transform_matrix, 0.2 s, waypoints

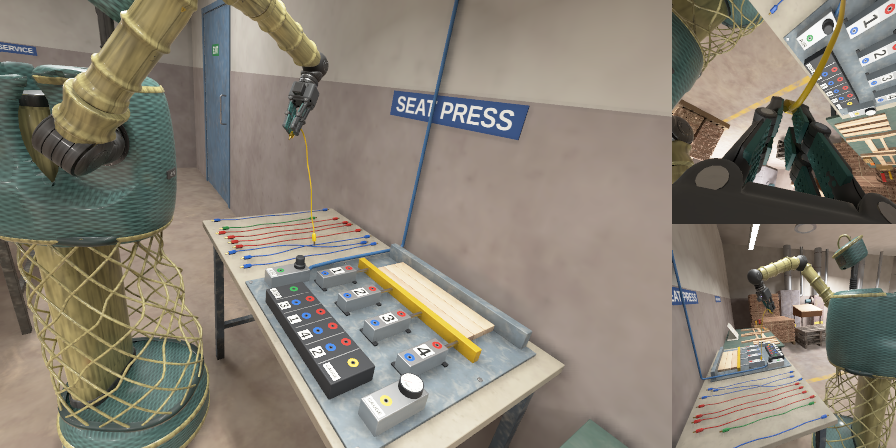R 577 32 519, -22 -51 -83, 92 -40 0, 14. Base. Camera 688 -1067 649, 6 92 -38, 99 -1 12
matrix: 0.335 0.916 -0.220 0.577 0.759 -0.401 -0.514 0.032 -0.559 0.005 -0.829 0.519; gripper: 0.014
base: 0.000 0.000 0.000

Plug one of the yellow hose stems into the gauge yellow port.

matrix: 0.204 0.970 -0.134 0.576 0.808 -0.244 -0.536 -0.028 -0.552 0.001 -0.834 0.519; gripper: 0.000
